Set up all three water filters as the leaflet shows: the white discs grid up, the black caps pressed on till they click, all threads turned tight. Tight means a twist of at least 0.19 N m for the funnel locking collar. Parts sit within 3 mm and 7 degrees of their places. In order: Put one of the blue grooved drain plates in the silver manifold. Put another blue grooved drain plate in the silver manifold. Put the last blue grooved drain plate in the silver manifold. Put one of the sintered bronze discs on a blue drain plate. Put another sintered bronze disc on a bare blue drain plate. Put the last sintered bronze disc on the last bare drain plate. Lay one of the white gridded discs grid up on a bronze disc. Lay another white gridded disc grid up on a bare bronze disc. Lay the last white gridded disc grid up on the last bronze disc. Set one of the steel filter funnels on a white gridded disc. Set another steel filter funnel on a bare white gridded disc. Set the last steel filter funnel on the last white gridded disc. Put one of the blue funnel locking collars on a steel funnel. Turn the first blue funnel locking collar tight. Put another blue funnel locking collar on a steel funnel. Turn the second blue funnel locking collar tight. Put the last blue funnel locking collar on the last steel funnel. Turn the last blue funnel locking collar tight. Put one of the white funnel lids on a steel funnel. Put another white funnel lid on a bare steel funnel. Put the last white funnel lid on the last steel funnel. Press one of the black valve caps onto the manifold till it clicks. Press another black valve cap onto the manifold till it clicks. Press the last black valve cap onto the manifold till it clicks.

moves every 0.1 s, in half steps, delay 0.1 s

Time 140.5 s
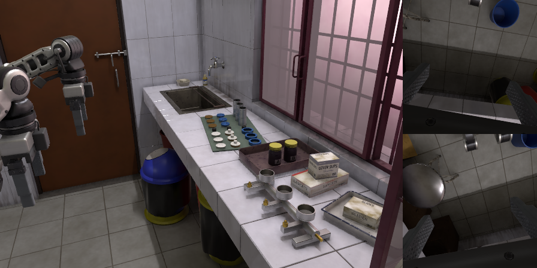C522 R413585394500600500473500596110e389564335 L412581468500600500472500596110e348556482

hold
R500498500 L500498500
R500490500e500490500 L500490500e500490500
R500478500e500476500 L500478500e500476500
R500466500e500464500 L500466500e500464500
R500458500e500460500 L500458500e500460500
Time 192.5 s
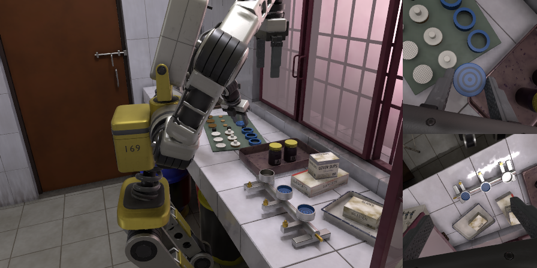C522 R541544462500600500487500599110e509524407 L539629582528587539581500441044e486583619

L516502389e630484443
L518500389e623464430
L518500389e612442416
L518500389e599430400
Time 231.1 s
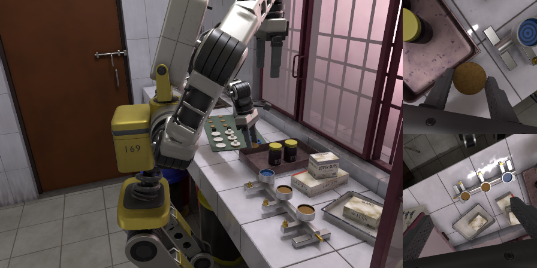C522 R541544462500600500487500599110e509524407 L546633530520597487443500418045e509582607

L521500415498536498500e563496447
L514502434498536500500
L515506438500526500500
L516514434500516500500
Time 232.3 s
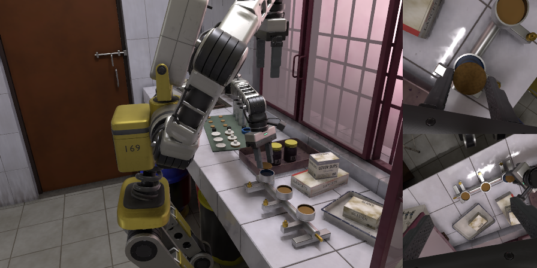C522 R541544462500600500487500599110e509523407 L552640508516597481425500434045e527585589

L507526493
L504524497
L502514500
L500504500500500500512
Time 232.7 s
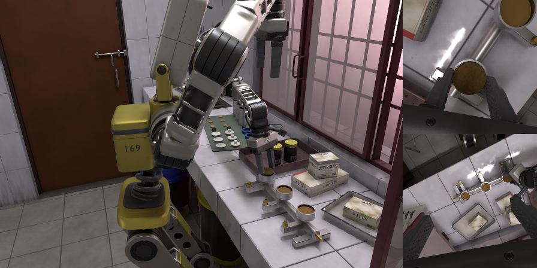C522 R541544462500600500487500599110e509523407 L553644507516597481425500434045e528587587

hold
hold
hold
hold
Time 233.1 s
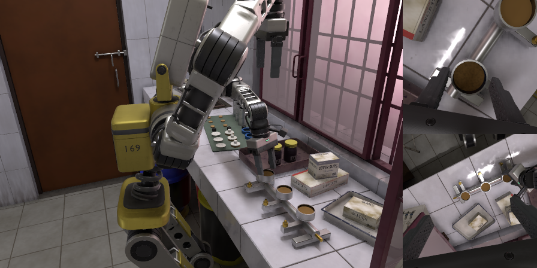C522 R541544462500600500487500599110e509523407 L553644507516597481425500434057e528587587

hold
L497484507
L492472520
L479478551
L469496583
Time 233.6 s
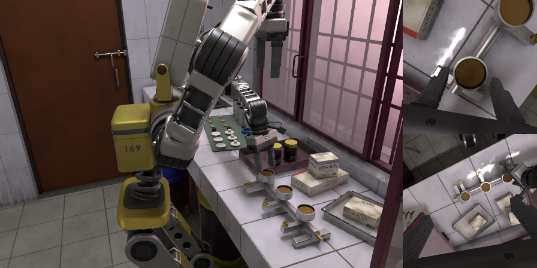C522 R541544461500600500487500599110e509523407 L552641510516597481425500434057e524585592

L462506601
L459508605e406500587
L459508605e395496579
L459508605
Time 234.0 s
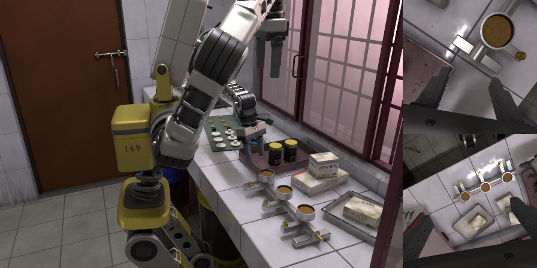C522 R541545462500600500487500599110e509524407 L543641531517597481425500434057e504586611

L459508605
L457508606
L457506606
L459508607
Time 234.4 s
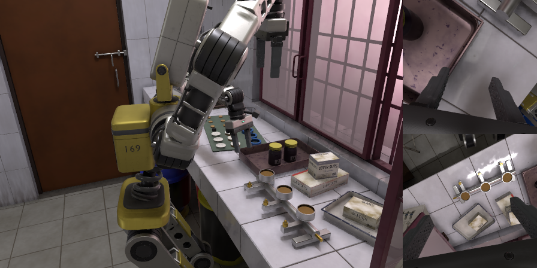C522 R541544462500600500487500599110e509524407 L534643554517597481425500434057e476586621

L459508607
L459508607
L459508605
L459510605e405498483
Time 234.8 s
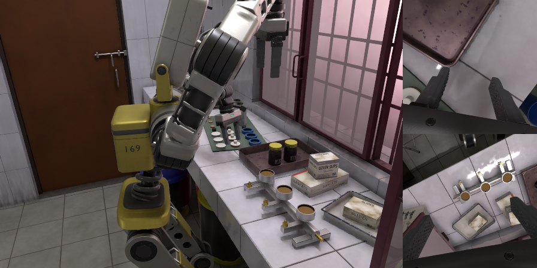C522 R541544462500600500487500599110e509524407 L525645576517597481425500434057e450585620

L460516601e421502480
L464522592e439502481
L474528566e465498488
L485530539e485498495
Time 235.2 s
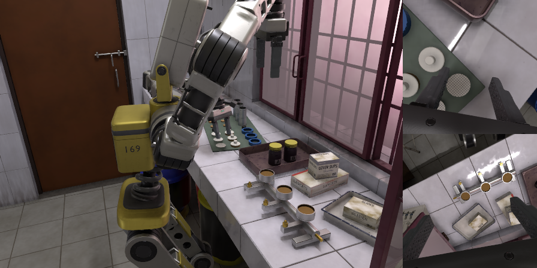C522 R541544462500600500487500599110e509524407 L517648597517597481425500434057e437585616

L495520517
hold
L500502500
hold
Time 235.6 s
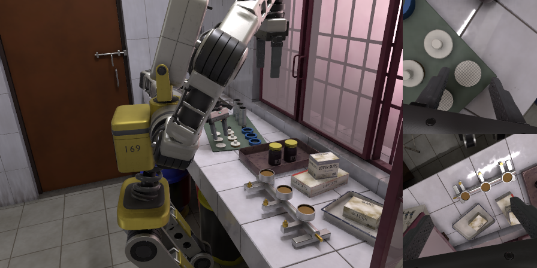C522 R541544462500600500487500599110e509524407 L516652600516597481425500434057e436585616

hold
L500510500
L498522500
L498534502
L498538502
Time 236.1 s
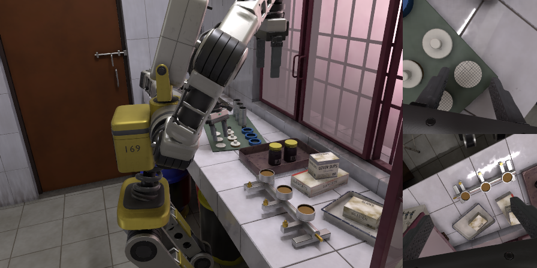C522 R541544462500600500487500599110e509524407 L516655600516597481425500434057e437585616

L498534502
L500524502
L500514500
L500504500502500500500
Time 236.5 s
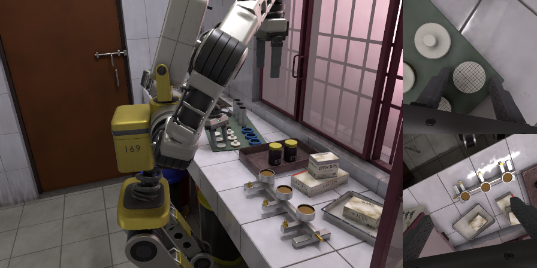C522 R541544462500600500487500599110e509524407 L515662600516597481425500434057e439585617

L500500500
hold
hold
L500500500500500500483
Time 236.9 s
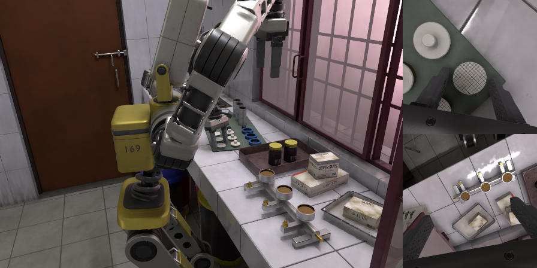C522 R541544462500600500487500599110e509524407 L515662600516597482425500434057e439585617

hold
hold
hold
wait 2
L500480500
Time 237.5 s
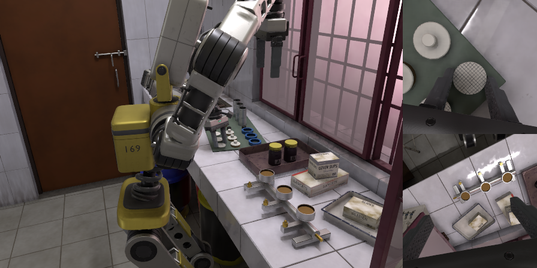C522 R541544462500600500487500599110e509524407 L515662600516597482425500434045e439585617

L500456498
L501428494e482506493
L505410485e489510498
L514406465
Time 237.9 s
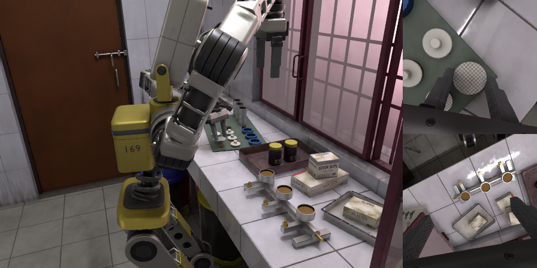C522 R541544462500600500487500599110e509524407 L516648599517597482425501434045e435586616

L522416443
L532440419
L537462404
L539482395
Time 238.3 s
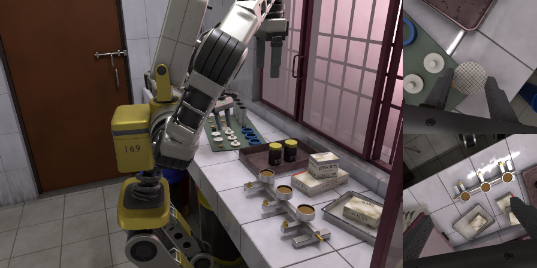C522 R541544462500600500487500599110e509524407 L522634583516597482425501434045e446585619

L541496393
L541502393
L541500393
Re500500500 L541500393e632494485
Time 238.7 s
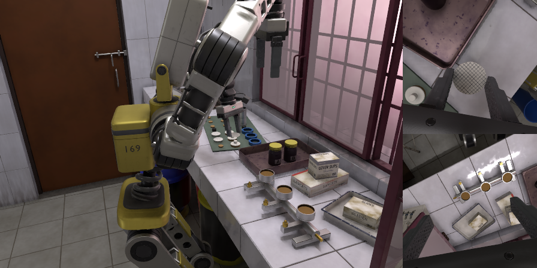C522 R541544462500600500487500599110e509524407 L531634561516597482425500434045e471585621

L539500393e633488473
L539500395
L539500393
L541500393
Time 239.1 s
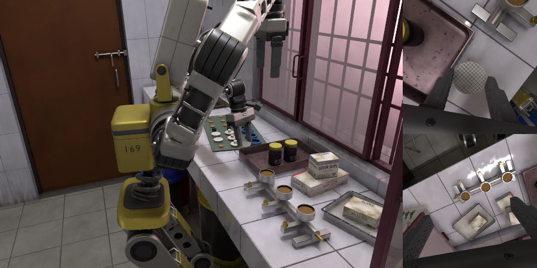C522 R541544462500600500487500599110e509524407 L539634538516597482425500434045e500583613

L541500393
L539500393
L539500393e587490410
L541500393
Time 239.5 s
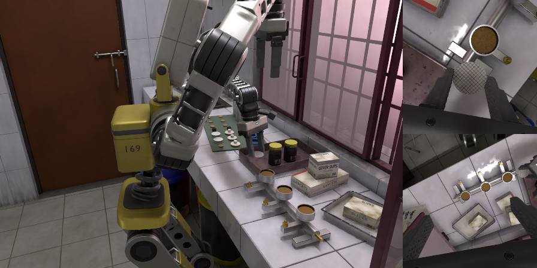C522 R541544462500600500487500599110e509524407 L548634515516597482425500434045e522582595

L541498395
L541498395
L541500395
L541500393
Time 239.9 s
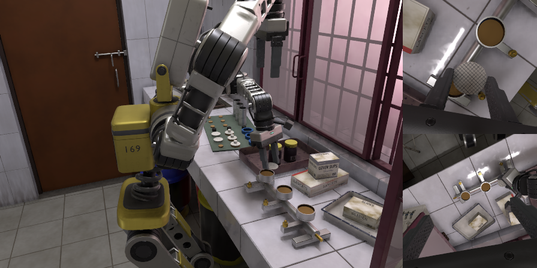C522 R541544462500600500487500599110e509524407 L556634492516597482425500434045e535582573

L541500395
L541500395
L541502395
L542506398
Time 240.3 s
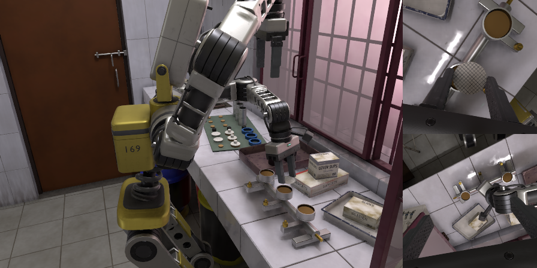C522 R541544462500600500487500599110e509524407 L565634469516597482425500434045e540582549

L538514407
L528524434
L517528462
L510520486
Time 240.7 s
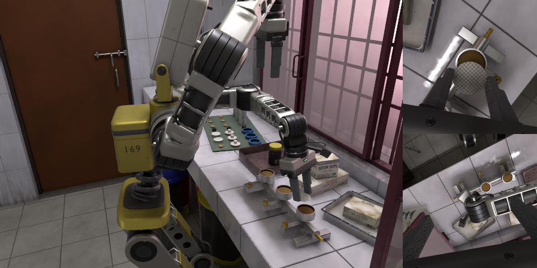C522 R541544461500600500487500599110e509524407 L571639454516597482425500434045e538585532

hold
hold
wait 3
L502500502
hold
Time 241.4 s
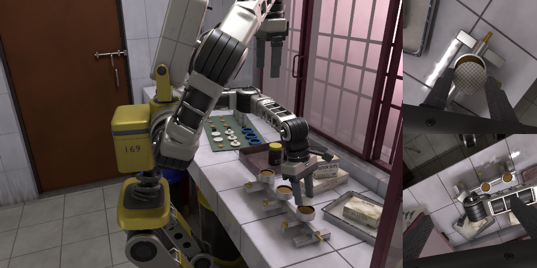C522 R541544462500600500487500599110e509524407 L571639454516597482425500434045e538585532

hold
hold
L503510495
L506520491
L504526491
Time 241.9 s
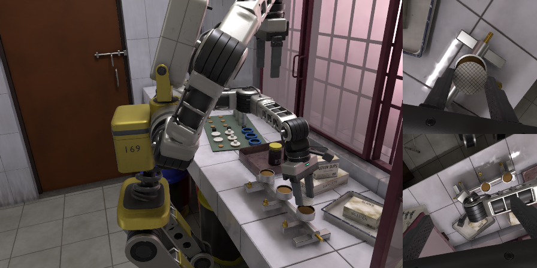C522 R541544462500600500487500599110e509524407 L572641454516597482425500434045e538587531

L503522495
L502514500
L500504500500500500512
hold
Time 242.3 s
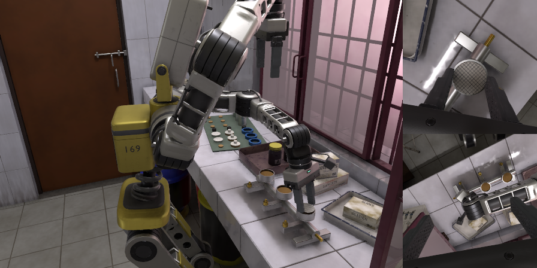C522 R541544462500600500487500599110e509524407 L572645453516597482425500434045e538588530

hold
hold
hold
hold
L497486507
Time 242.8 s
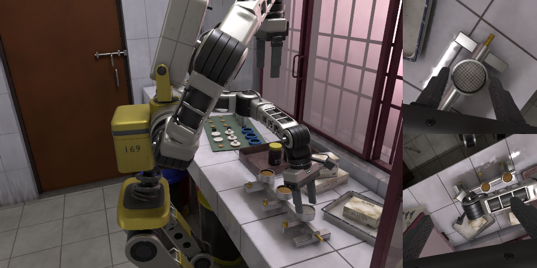C522 R541544462500600500487500599110e509524407 L572644453516597482425500434057e538588530

L493472518
L485476548
L474492576
L469502595
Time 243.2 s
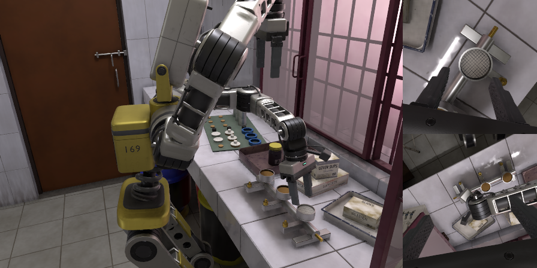C522 R541544462500600500487500599110e509524407 L568640465517597482425501434057e540585541

L466504602
L464504602
L462506603
L462506603
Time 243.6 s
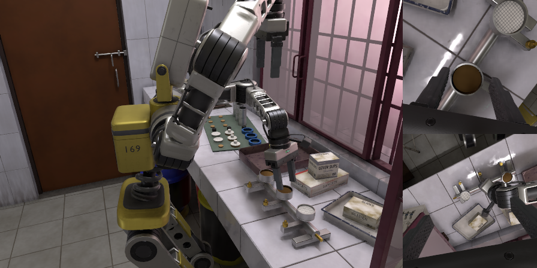C522 R541544462500600500487500599110e509524407 L561641483517597482425501434057e538585564

L465506604
L465506604
L462506603
L462506603e440496595
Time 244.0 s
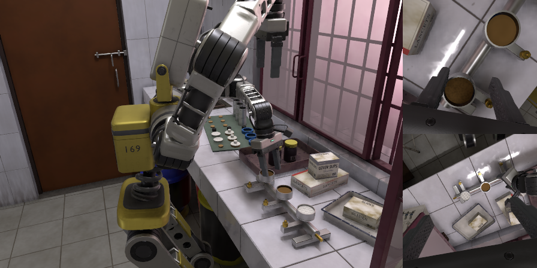C522 R541544462500600500487500599110e509524407 L554642505517597481425501434057e529586586

L464506602e431496597
L465506604e420500592
L462506603e412502586
L462506603e403502577
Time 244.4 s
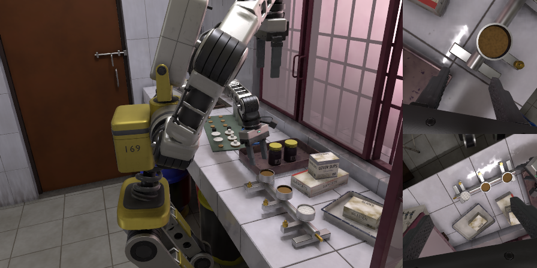C522 R541544462500600500487500599110e509524407 L546643527517597481425501434057e512586605

L464506602e393504571
L464504602e386502562
L464504602e381500549
L464504600
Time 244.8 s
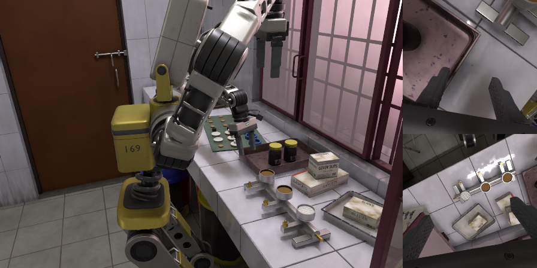C522 R541544462500600500487500599110e509524407 L538644549517597481425500434057e488586618

L464504600
L464504602
L464504602
L464504602
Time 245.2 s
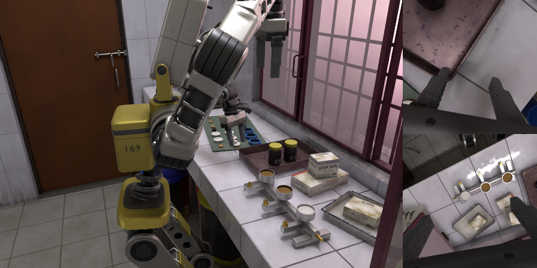C522 R541544462500600500487500599110e509524407 L530645571517597482425500434057e462586622

L466504602
L466504602e418500487
L464504602e428504485
L464506602e440502483
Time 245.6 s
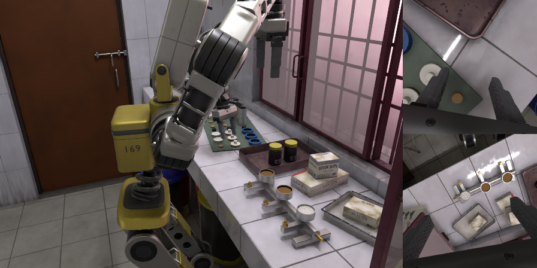C522 R541545461500600500487500599110e509524407 L522645592516597482425500434057e443586618

L464506600e452500485
L465512596e465500488
L470520587e476500492
L479528563e489500498
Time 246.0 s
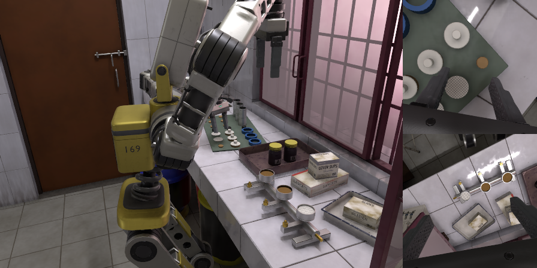C522 R541544462500600500487500599110e509524407 L515648613516597481425500434057e435586615

L488530535e498500500
L494518513e500500502
L499506504e500500500
L500500500500500500500e500500500
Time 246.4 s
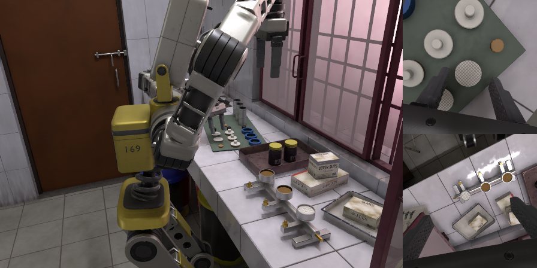C522 R541544461500600500487500599110e509524407 L513652618516597482425500434057e435586615

Le502500502
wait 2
L500510500
L500522502
L498534502
